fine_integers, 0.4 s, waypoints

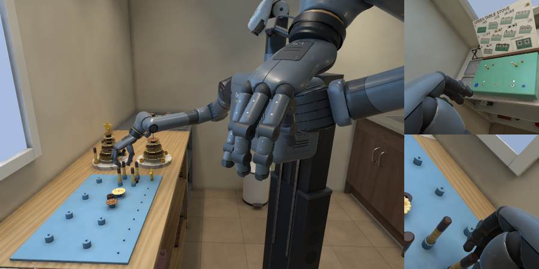R 469 -492 90, 5 0 -100, 100 -4 5, 23, tips 17 26 123, 25 66 124, 6 65 125, -13 40 67. L 393 441 476, 0 0 -100, -94 -34 0, 96, tips 17 13 122, 29 -106 123, 6 -107 125, -18 -107 121. Base. Camera 599 706 596, -38 -87 -30, -92 40 1
46933,-49201,8976,22406,21597,544,2299,1725,2596,12341,2520,6553,12441,560,6537,12458,-1310,4029,6717,39320,44097,47591,-25711,18021,6,9600,1686,1264,12196,2906,-10598,12349,560,-10690,12459,-1799,-10702,12099,0,0,0

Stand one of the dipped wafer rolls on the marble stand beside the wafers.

46940,-49207,8966,22410,21595,533,1077,1728,3215,12343,2498,5918,12440,560,5731,12463,-1312,4029,6728,39313,44096,47585,-25712,18022,6,9600,1683,1263,12196,2906,-10597,12349,560,-10689,12459,-1799,-10703,12099,-14,-3,1
